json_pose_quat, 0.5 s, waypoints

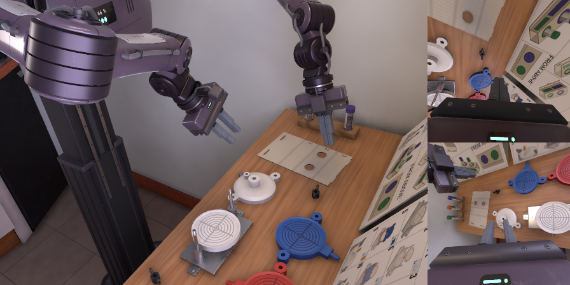R 346 74 230, 40 40 -82, 5 -91 -41, 20. L 532 207 179, 34 -27 -90, 93 21 29, 0. Base. Camera 744 -539 737, -48 65 -58, 84 53 -11
{"right": {"position": [0.346, 0.074, 0.230], "rotation": [0.212, -0.955, 0.019, -0.207], "gripper": 0.020}, "left": {"position": [0.532, 0.207, 0.179], "rotation": [0.221, 0.628, 0.746, 0.007], "gripper": 0.000}, "base": [0.000, 0.000, 0.000]}

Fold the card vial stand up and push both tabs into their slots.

{"right": {"position": [0.339, 0.141, 0.204], "rotation": [0.231, -0.905, -0.242, -0.264]}, "left": {"position": [0.535, 0.267, 0.168], "rotation": [0.155, 0.700, 0.697, 0.003]}}
